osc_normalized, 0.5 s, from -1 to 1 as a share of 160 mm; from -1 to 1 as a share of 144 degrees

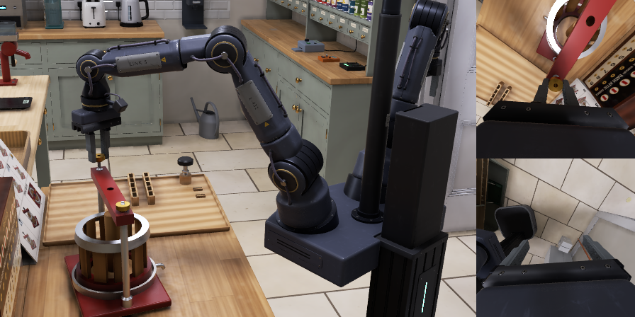R 183 -567 1166, 0 0 -100, 0 -100 0, 110. L 395 553 1154, 0 0 -100, -7 100 0, 27. Base. Camera -883 1291 1704, 68 -64 -36, -68 -73 3

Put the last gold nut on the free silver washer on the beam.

[0.000, 0.000, 0.000, 0.000, 0.000, 0.000, -1.00, 0.002, 0.001, -0.077, 0.000, 0.000, 0.000, 1.00, 0.000, 0.000, 0.000]
